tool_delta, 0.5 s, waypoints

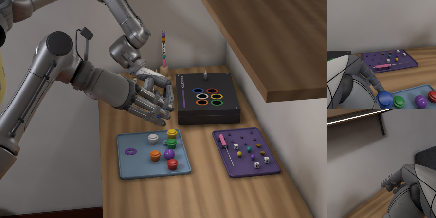R -47 557 1083, 56 66 50, 68 -2 -74, 104, tips 9 -10 133, 25 112 135, 7 113 135, -11 113 131. L -31 814 1527, 4 78 -62, -100 -3 -9, 16, tips 15 -27 134, 17 -71 135, 7 -47 73, -11 -44 65. Base. Camera 1680, -1 47 88, 100 2 0

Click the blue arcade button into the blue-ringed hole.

R500500500 L377388392526502468485t500495500i500504500m500500500r500501501 B500500500
